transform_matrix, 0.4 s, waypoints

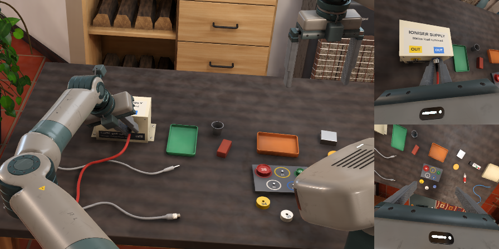R 700 -174 313, 0 0 -100, 0 -100 0, 128. L 883 244 60, 44 -42 -79, -15 -91 39, 17. Camera -367 334 1015, 79 -16 -60, -16 -99 5
right matrix: 1.000 -0.002 -0.002 0.700 -0.002 -1.000 -0.002 -0.174 -0.002 0.002 -1.000 0.313; gripper: 0.128
left matrix: 0.884 -0.155 0.440 0.883 0.050 -0.906 -0.420 0.244 0.464 0.393 -0.794 0.060; gripper: 0.017

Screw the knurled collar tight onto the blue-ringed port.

right matrix: 1.000 -0.001 0.000 0.700 -0.001 -1.000 -0.001 -0.174 0.000 0.001 -1.000 0.313
left matrix: 0.838 -0.168 0.520 0.881 -0.225 -0.973 0.048 0.242 0.498 -0.157 -0.853 0.059; gripper: 0.008
